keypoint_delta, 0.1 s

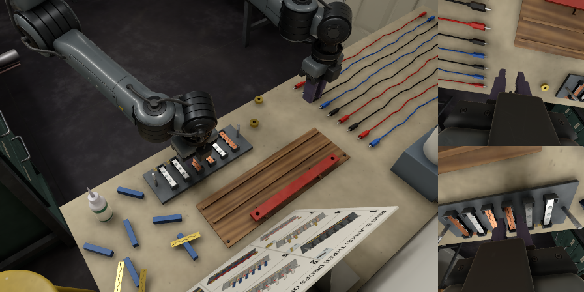R -65 663 465, -11 98 19, -80 3 -60, 22. L 248 605 630, 0 100 0, -80 0 -60, 22. Base. Camera 710, 0 80 60, 100 0 0

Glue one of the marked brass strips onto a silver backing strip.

R487481479504500494502499497 L500500500 B500500500
